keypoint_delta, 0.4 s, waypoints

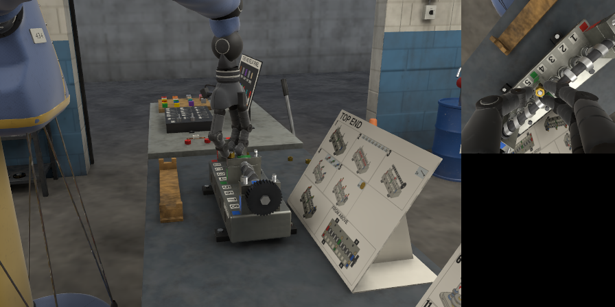R -8 331 1039, 1 100 1, 62 -1 79, 17, tips 0 -21 176, 15 19 178, -15 19 178. Base. Camera 513, -1 31 95, 100 2 0

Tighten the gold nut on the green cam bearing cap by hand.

R502500500528500492475501507t500501500i500499500m500500500 B500500500
